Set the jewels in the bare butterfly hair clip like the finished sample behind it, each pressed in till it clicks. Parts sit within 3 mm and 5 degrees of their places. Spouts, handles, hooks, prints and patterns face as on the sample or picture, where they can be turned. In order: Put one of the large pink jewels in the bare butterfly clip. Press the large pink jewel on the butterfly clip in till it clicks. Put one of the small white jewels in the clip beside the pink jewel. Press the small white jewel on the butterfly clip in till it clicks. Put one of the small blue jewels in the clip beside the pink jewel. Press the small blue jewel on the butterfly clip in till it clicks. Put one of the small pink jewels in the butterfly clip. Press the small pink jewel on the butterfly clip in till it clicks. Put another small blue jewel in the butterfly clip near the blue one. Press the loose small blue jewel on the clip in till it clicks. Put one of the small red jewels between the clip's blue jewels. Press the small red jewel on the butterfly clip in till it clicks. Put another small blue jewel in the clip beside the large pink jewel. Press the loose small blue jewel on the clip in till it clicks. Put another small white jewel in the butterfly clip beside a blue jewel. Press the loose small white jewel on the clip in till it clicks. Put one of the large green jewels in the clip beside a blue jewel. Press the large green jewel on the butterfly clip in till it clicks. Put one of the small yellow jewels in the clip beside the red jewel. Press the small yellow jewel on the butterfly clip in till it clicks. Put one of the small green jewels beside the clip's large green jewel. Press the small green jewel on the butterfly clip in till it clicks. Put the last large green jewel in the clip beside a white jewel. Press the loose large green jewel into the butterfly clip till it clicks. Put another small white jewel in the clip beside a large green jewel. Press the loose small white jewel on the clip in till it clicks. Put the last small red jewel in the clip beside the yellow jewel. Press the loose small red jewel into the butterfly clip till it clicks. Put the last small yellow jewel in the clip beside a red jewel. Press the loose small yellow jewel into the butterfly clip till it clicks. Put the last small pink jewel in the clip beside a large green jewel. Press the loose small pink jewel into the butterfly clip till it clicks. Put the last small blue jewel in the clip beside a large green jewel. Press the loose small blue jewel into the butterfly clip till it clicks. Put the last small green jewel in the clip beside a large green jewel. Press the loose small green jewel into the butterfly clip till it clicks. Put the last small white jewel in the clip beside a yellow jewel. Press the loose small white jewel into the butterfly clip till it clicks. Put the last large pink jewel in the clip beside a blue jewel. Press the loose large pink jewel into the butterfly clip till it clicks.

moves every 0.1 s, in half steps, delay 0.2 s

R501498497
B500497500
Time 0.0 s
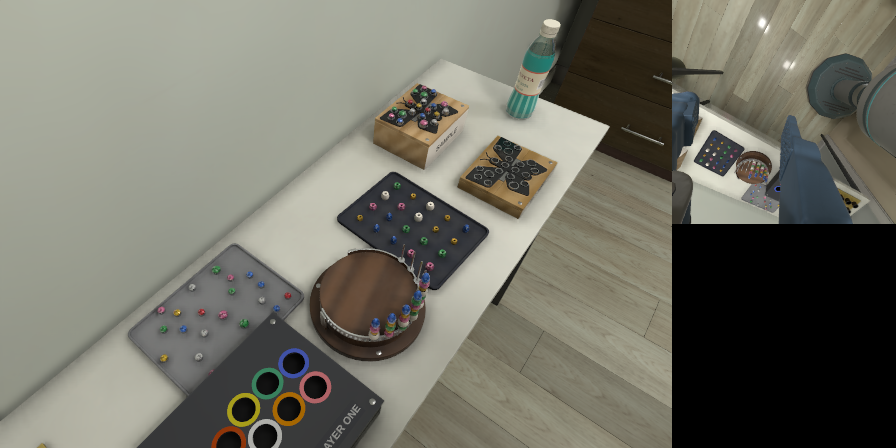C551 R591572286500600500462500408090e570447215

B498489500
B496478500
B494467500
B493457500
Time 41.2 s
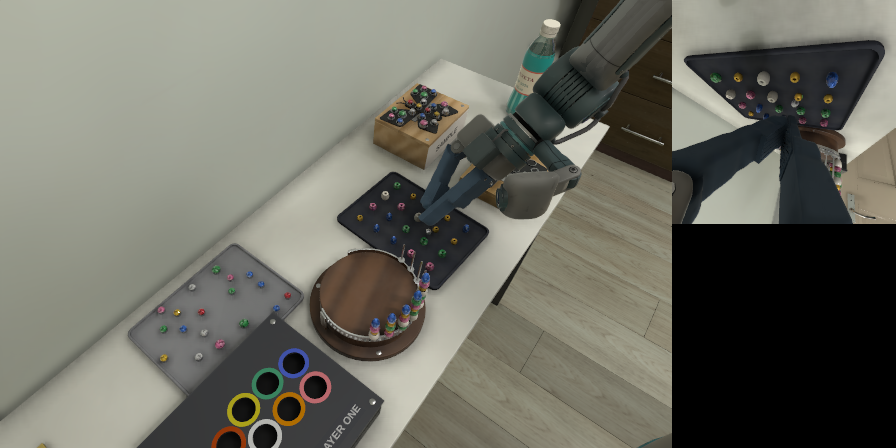C551 R535630359433571477537504407000e587500331

R501510497
R499502496
R498498497
R495498496
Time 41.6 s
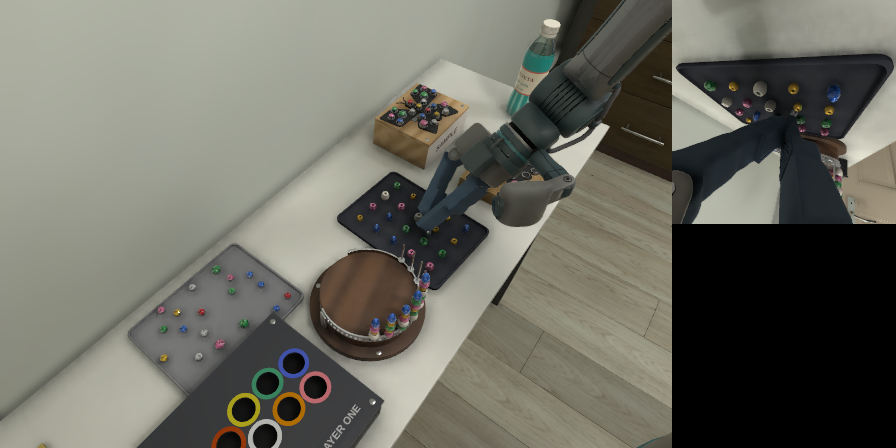C551 R534634359433570477537504407000e587503333

R495498496
R497498495
R497500495
R495500496
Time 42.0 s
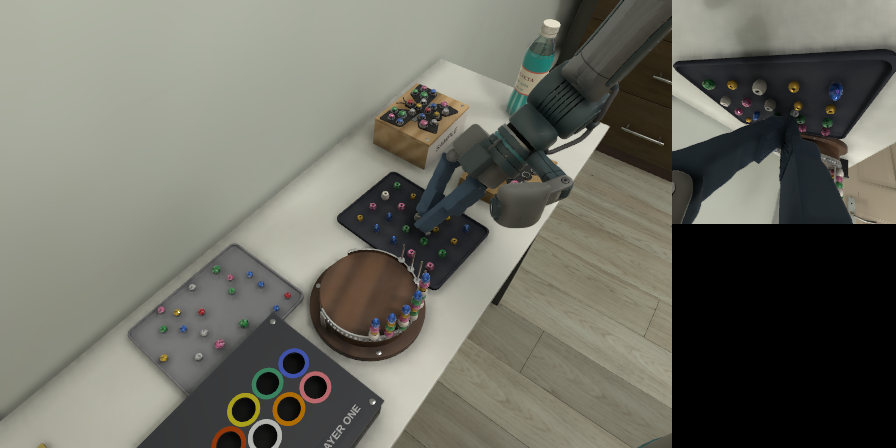C551 R534634359433570477537504407000e586503333

R495500496
R498494497
R498488497
R504484499
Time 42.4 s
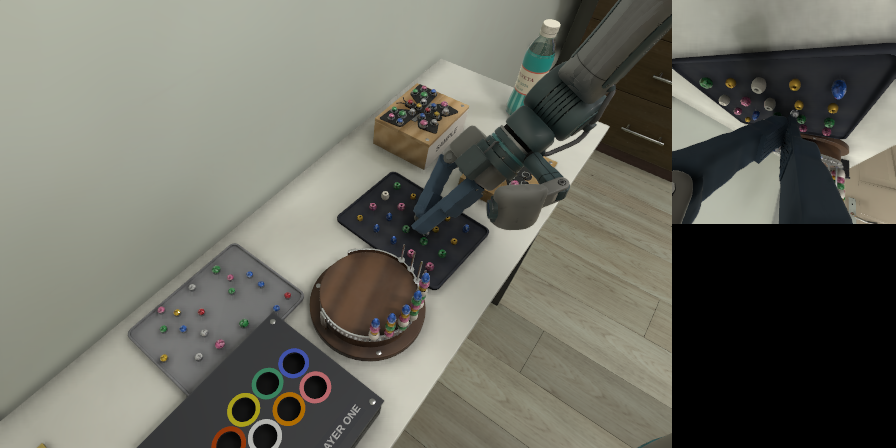C551 R532634358433570477537504407000e586503333

R510484501
hold
R504494499
hold
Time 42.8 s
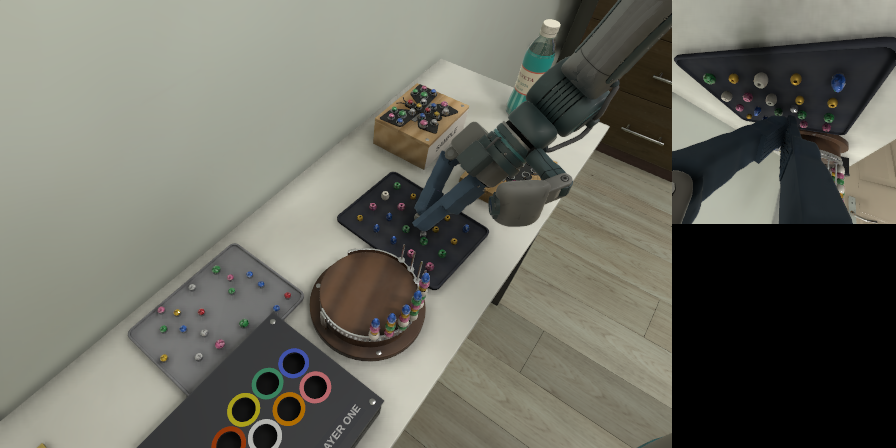C551 R533632359433570477537505407000e586501332

hold
R504502502496514498500
R507508503493524497500
R506510501494520499500
R502510499
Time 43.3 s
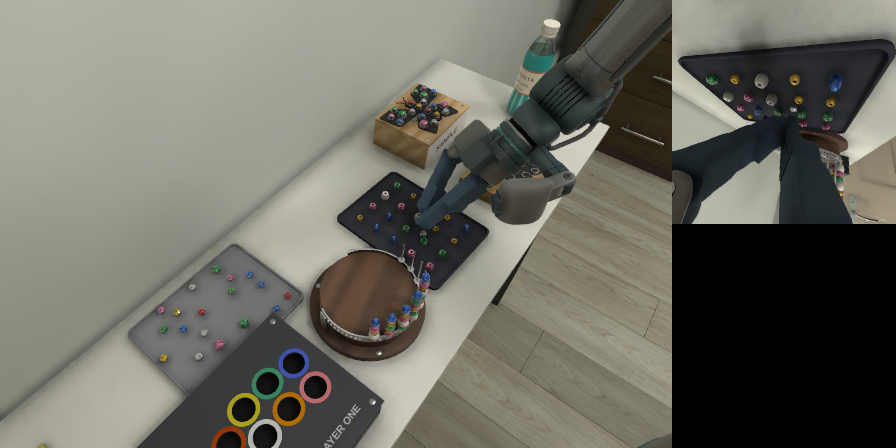C551 R534632359432570478534503406000e587501332

R499506498
R495500496
R489498495
R487498494
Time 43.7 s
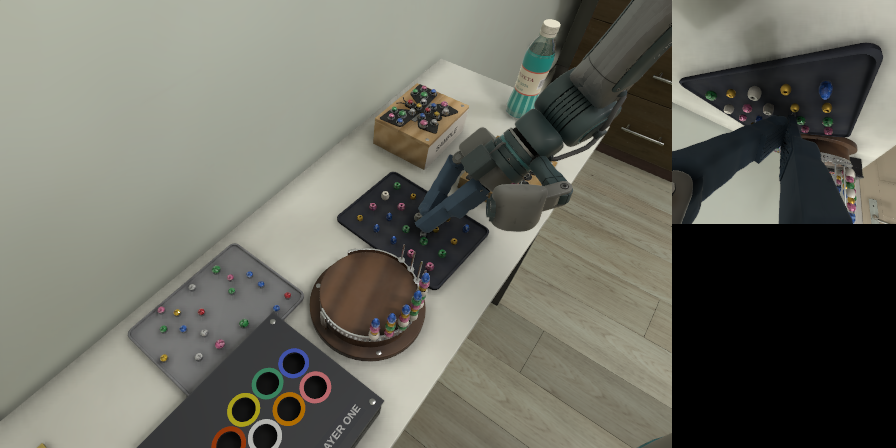C551 R534634359431570483525501403000e587502333

R486498493
R484498494
R487500494
R492498496
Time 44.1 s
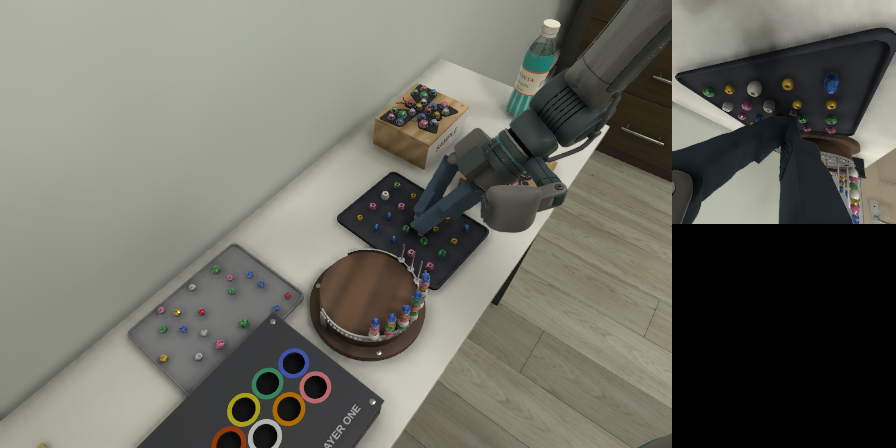C551 R532634359431570483525501403000e586502332

R498486497
R501478497
R503476498500502500500
R502478499498506501500
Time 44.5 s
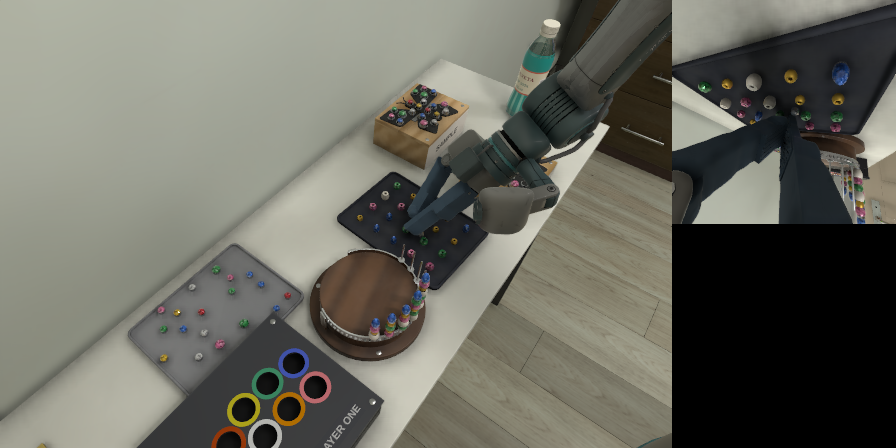C551 R530634358431570482525501403000e584501332

R499484498496514505500
R496490498494522509500
R496492498491530511500
R495494496490534514500
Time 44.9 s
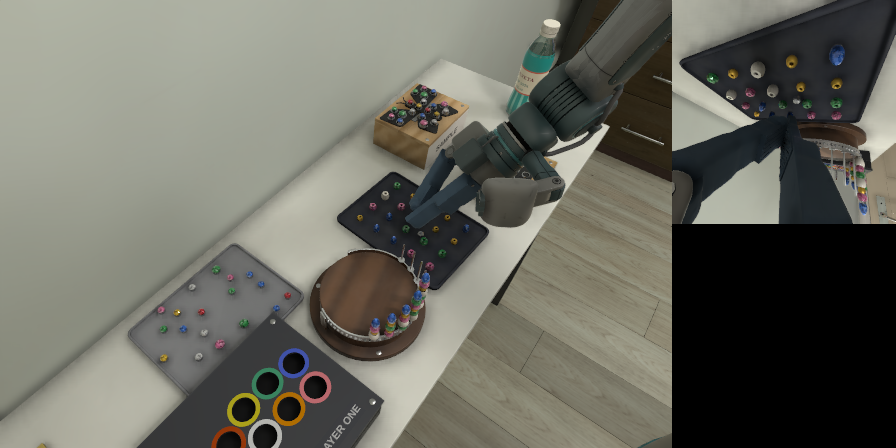C551 R530630358429569485521500402000e585498330

R495496496491536516500
R495496496491536516500
R496496498493536514500
R498496497496534515500
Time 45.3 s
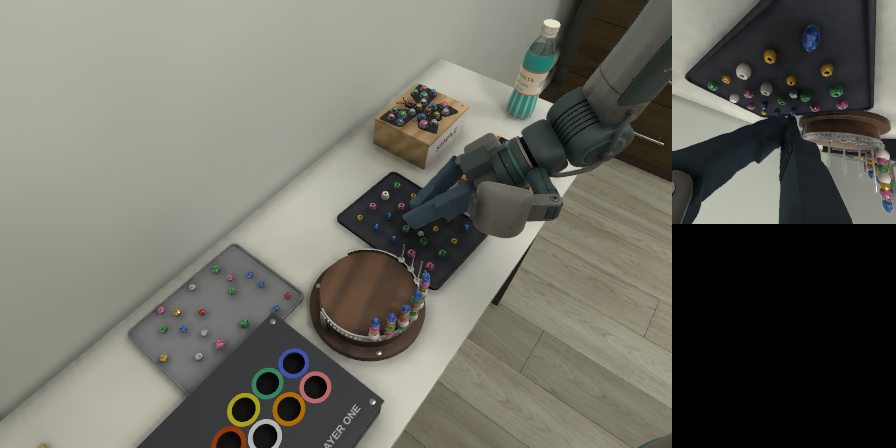C551 R529629358422563496501495400000e587499331

R497498495496530515500
R498498497496524512500
R499498498498518508500
R501498497501512504500
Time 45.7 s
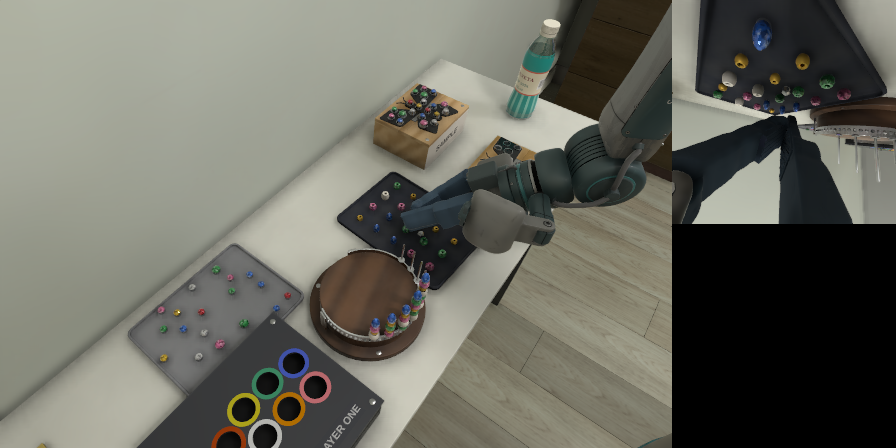C551 R528629358417554515475488404000e586501332

hold
hold
hold
R502496499500496500500
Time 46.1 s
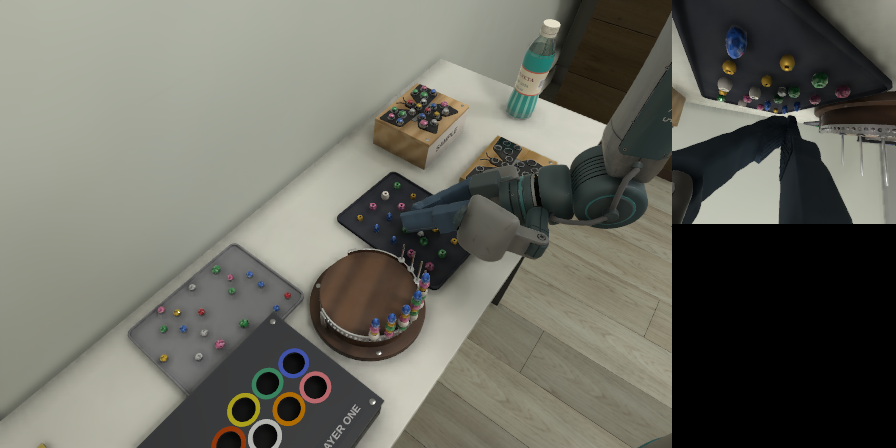C551 R528629358417551522466486407000e585502332

R504494499501490497500
R507494500501482494500
R510494501503476491500
R514496503505472489500
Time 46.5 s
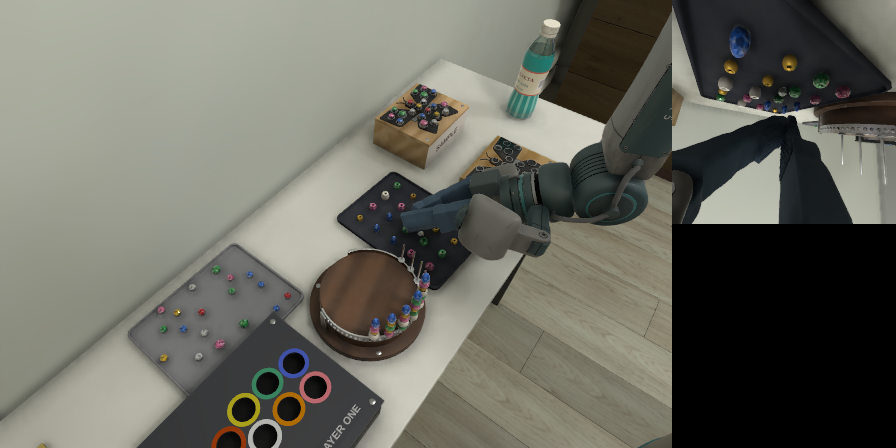C551 R528629358416551520469486406000e586502332

R517498503505470489500
R517500503505470489500
R514500503507472488500
R513502501505476489500
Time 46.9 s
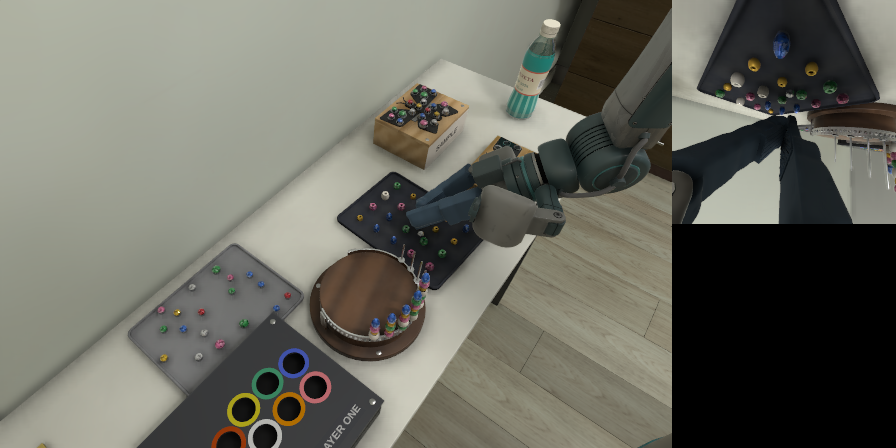C551 R531629359418556505487490401000e589500332

R512506499504480492500
R510508501504486495500
R504508499502492496500
R502512499
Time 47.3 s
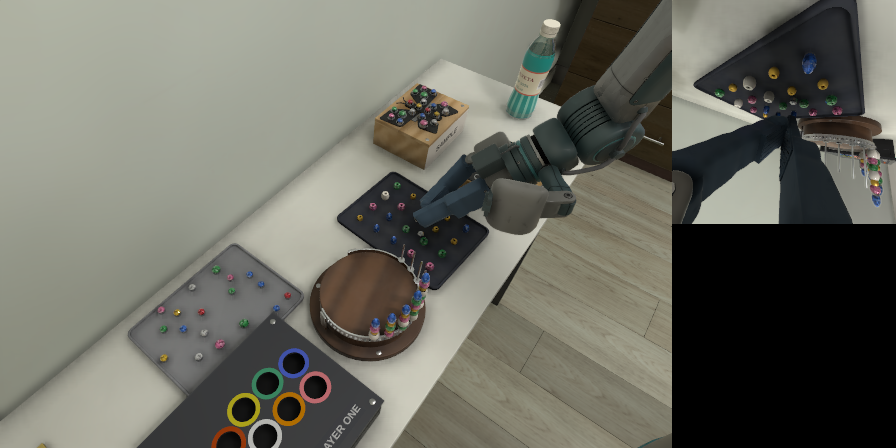C551 R533630359422562493504494400000e590500332

R501516497
R502514499
R502510499
hold
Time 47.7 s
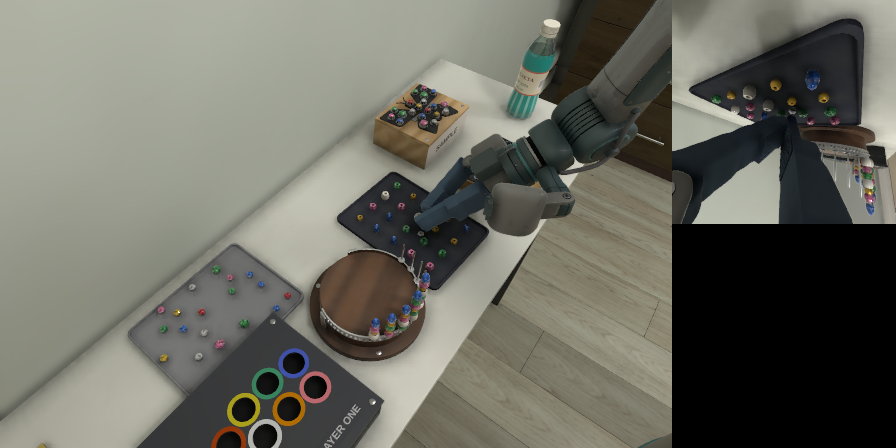C551 R534633360423563491508495400000e590503334

R501500497
hold
hold
R499496498
R496496498
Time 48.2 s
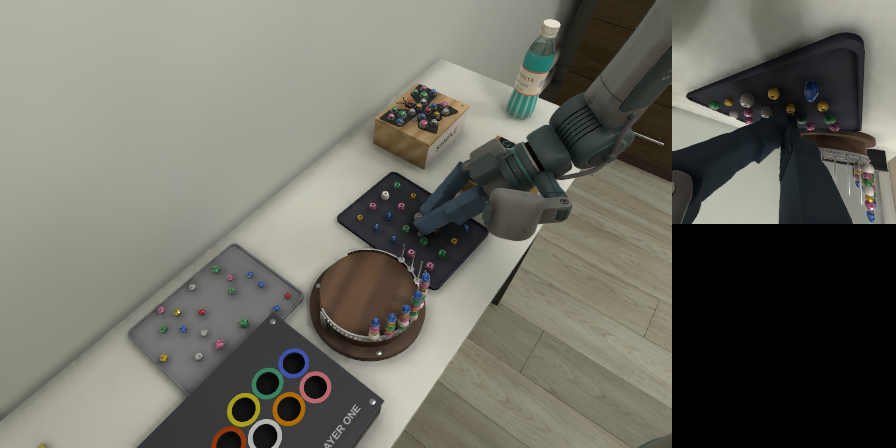C551 R534635360423563491508495400000e589504334

R492496496
R491498494
R489498495
R489498495
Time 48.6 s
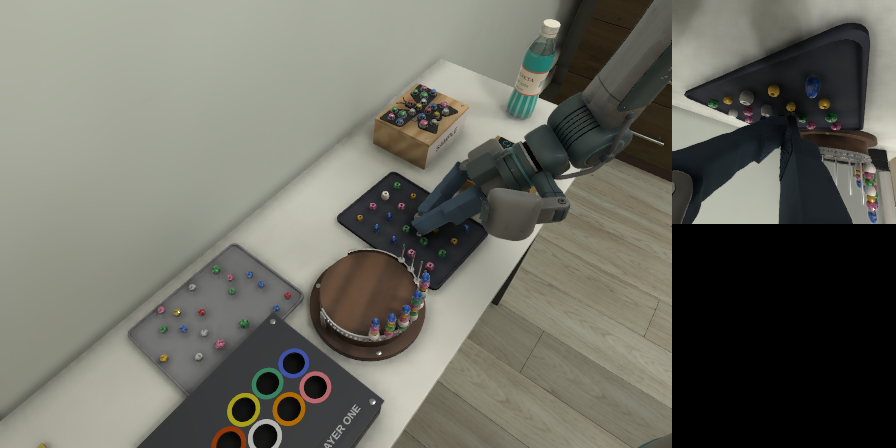C551 R533635359423564491508495400000e589504334

R492498496
R495498496
R498494497
R501490497
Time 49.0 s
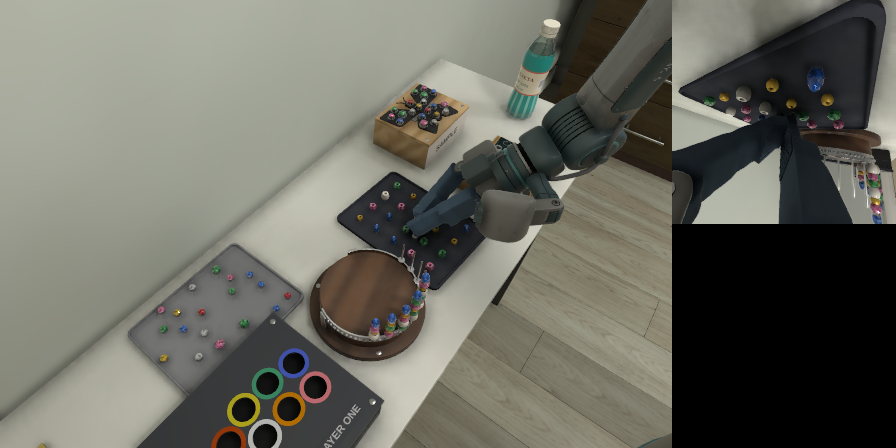C551 R531635359423564491508495400000e587504334

R503484498
R503480498
hold
hold
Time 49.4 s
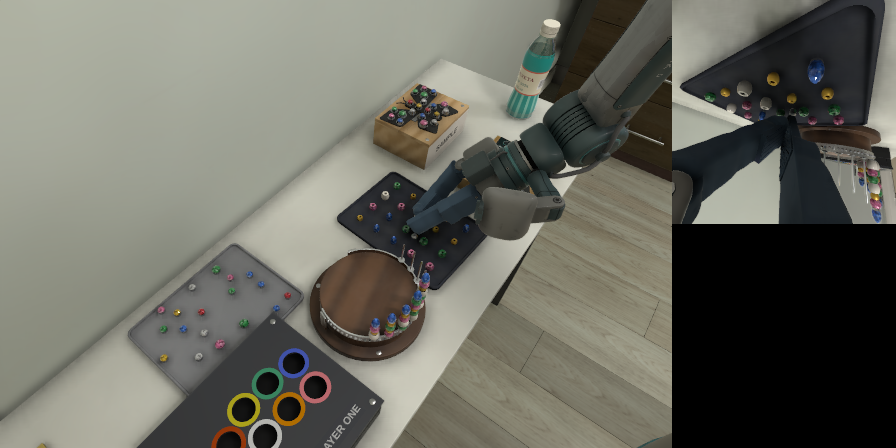C551 R531633359423564491508495400000e587503333

R502498499
R502496499
R501496497500500500510
R498494497499502503500
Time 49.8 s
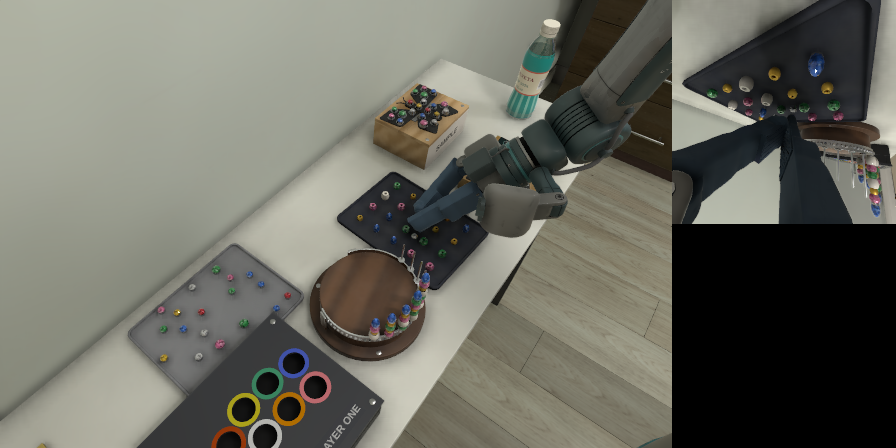C551 R531632359423564491508495400000e588501332

R498490497498508504500
R497490495496516508500
R491492494493522512500
R490496492493526514500
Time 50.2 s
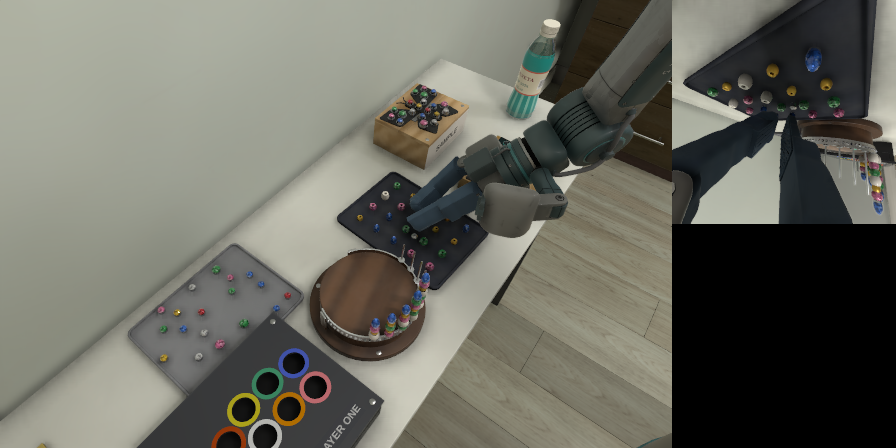C551 R531631358422562493504494400010e588501332

R491496494493526514500
R493498493494524513500
R494500494497520509500
R497500495497514507500
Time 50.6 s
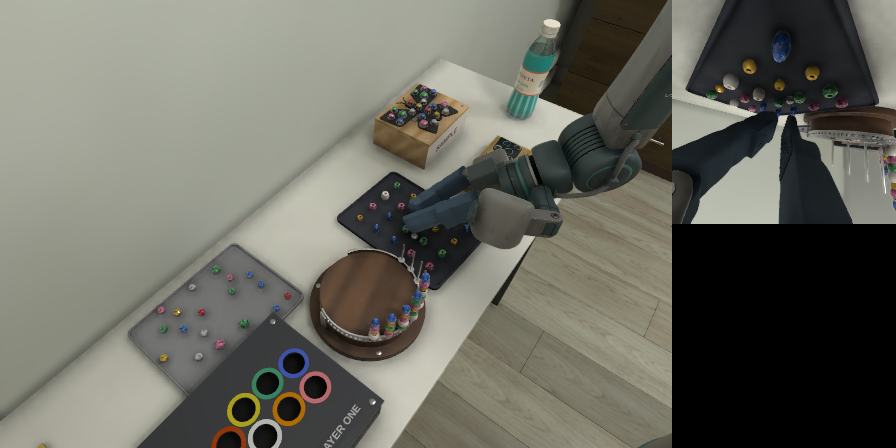C551 R529630358417555503489489401010e588502333

R498496497499510506500
hold
R501498497
hold
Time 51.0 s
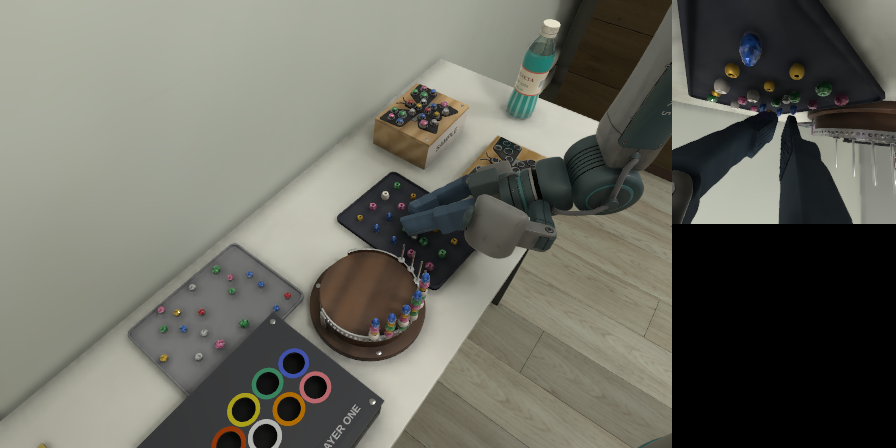C551 R528631357414550512478486403010e587504334

hold
R501504497
R499512496
R501516497
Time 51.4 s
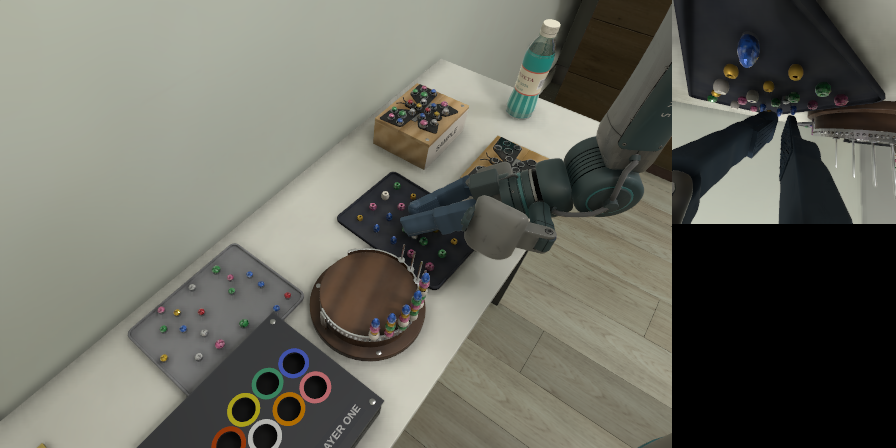C551 R528631357414550512478486403010e587505334

R499512498
R500508500
R502506499
R502504499
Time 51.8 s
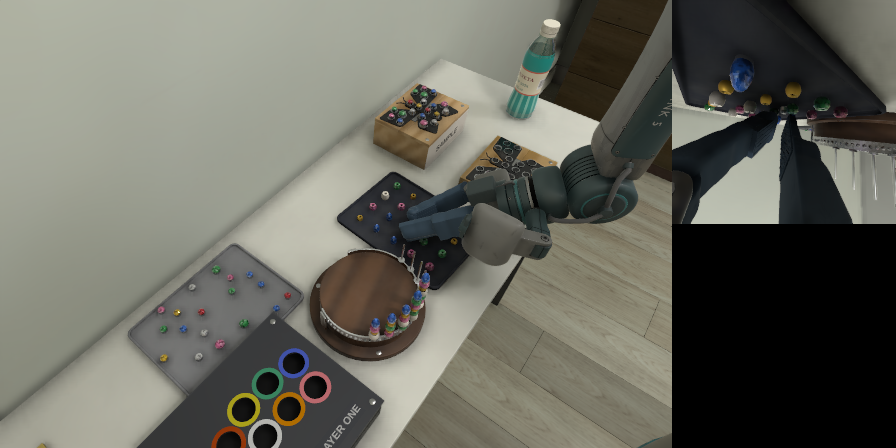C551 R528634357414550512478486403010e586507336

hold
R499500498
hold
R502500499
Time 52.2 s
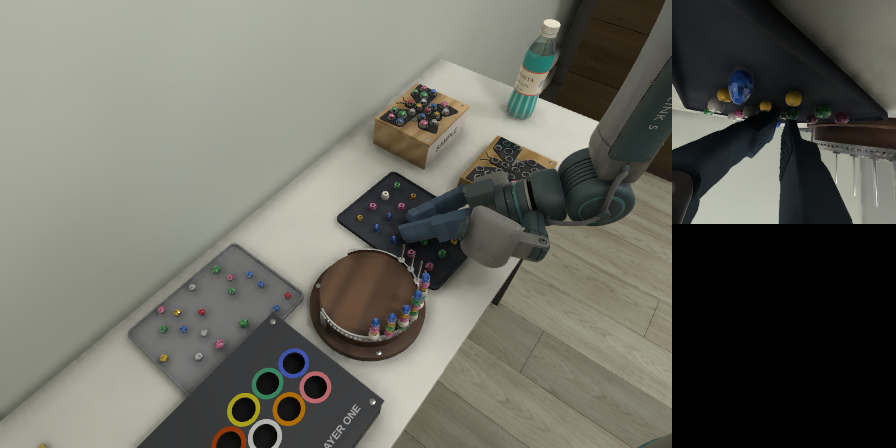C551 R528635357414550512478486403010e586509336

hold
hold
R502498499
R502496499
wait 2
R502498496
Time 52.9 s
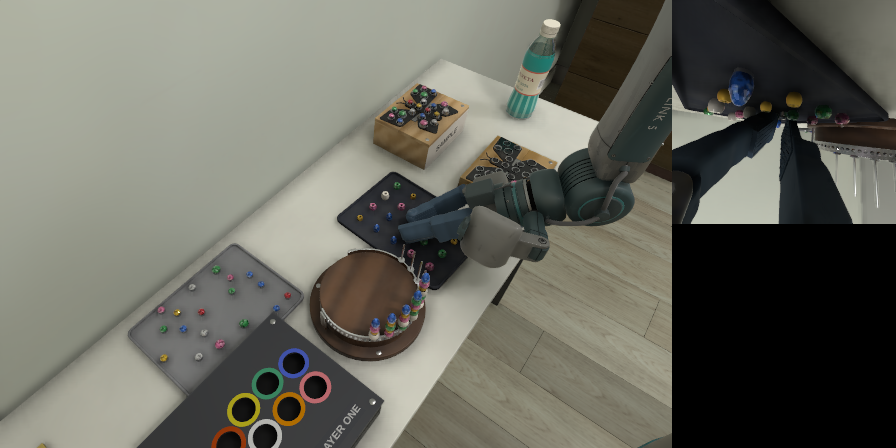C551 R528636357414550512478486403010e586509337

R502500496
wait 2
R501498497500500500503
R501498497500500500503
R501498497500500500503
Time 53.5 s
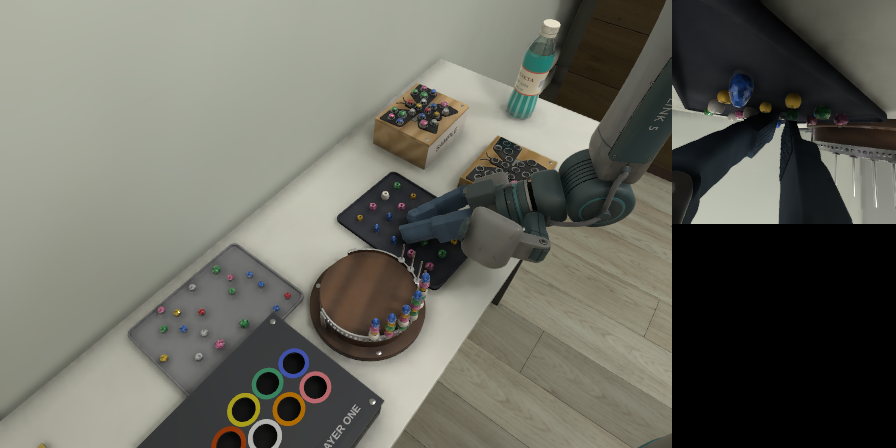C551 R528636357414550512478486403010e586509337

R501498497500500500503
R501498497500500500495
hold
hold
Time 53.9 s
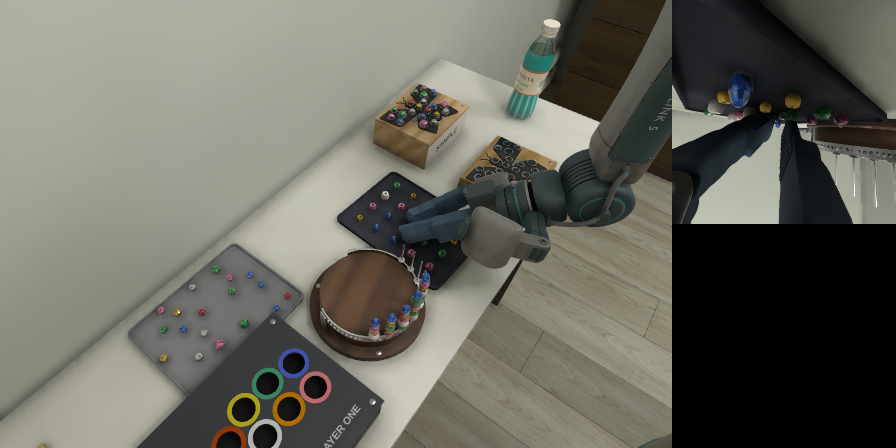C551 R528636357414550512478486403013e586509337

hold
R501498497500500500497
hold
hold
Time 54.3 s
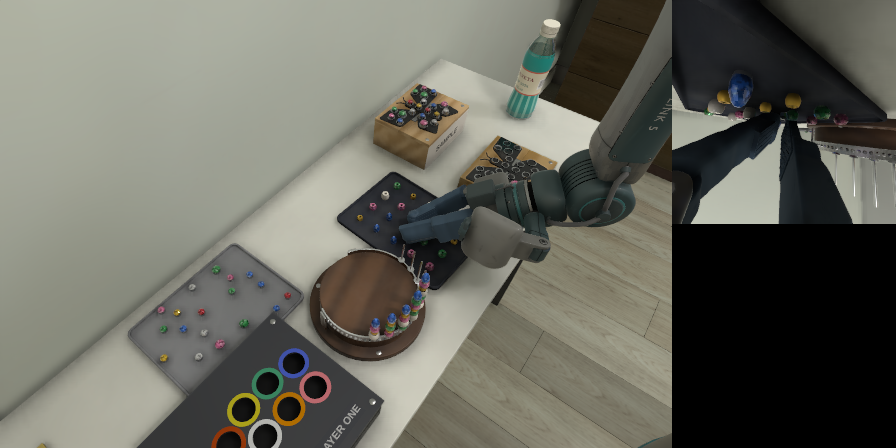C551 R528636357414550512478486404007e586509337

hold
R501496497
R501494497
R501492497
R500492500
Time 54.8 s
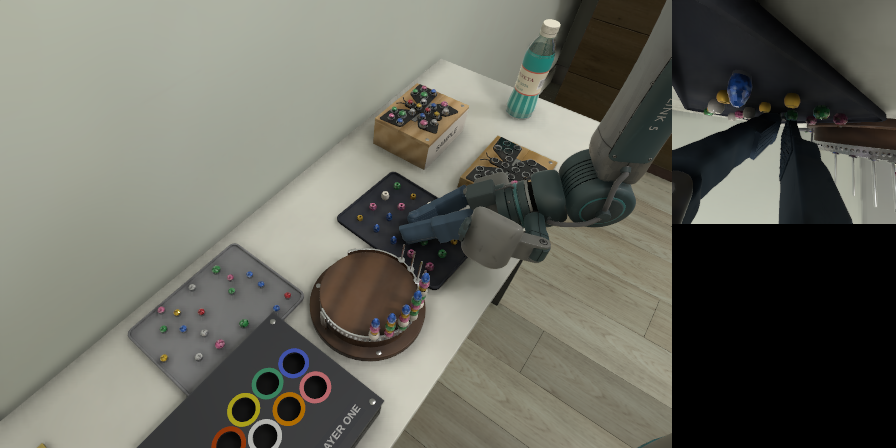C551 R528636357414550512478486404006e586509337

hold
hold
hold
R501492497
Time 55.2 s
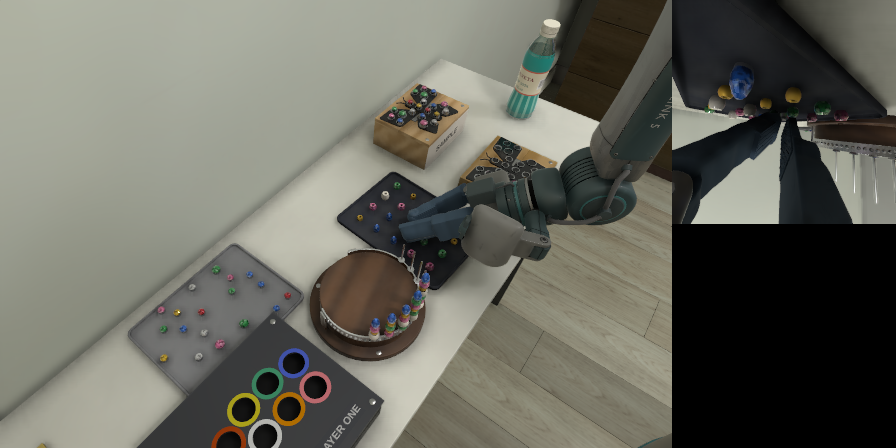C551 R528635357414550512478486404006e586508336

R501486497
R501478497
R502476499
R502474499
R501478497
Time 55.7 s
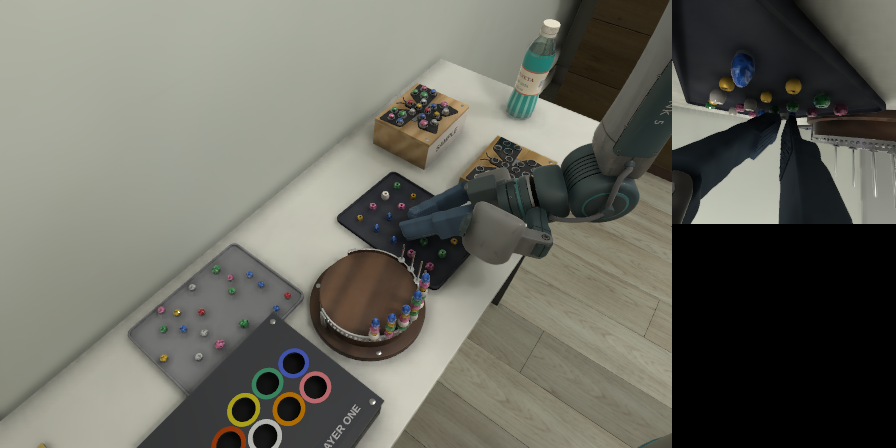C551 R528633357414550512478486404006e587506335

R501486497
hold
hold
hold
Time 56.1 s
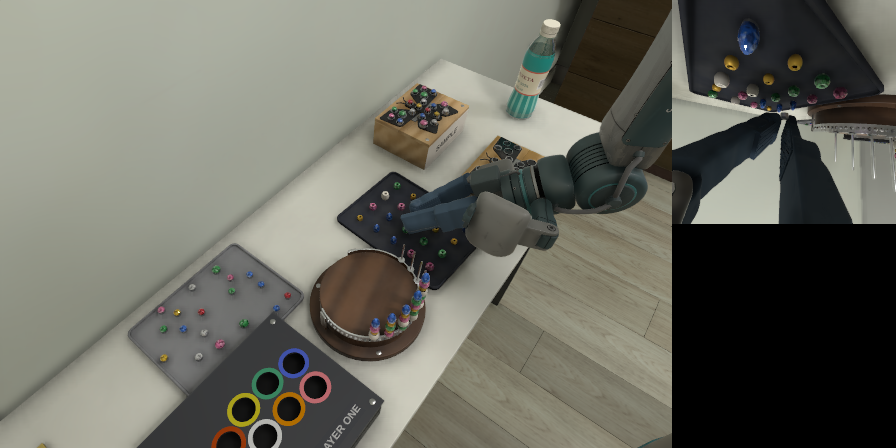C551 R528629357414550512478486404006e587503333

R510482501500494500500
R522468507500488500500
R542462515500480500500
R558466522500472500500
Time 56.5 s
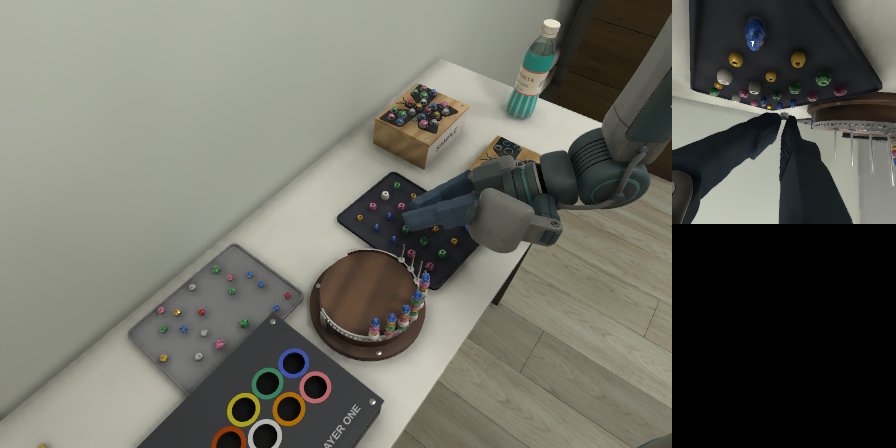C551 R529627357414550510480486403006e588502333

R571478527500466500500
R575488529500464500500
R577496528500464500500
R577498528502464499500
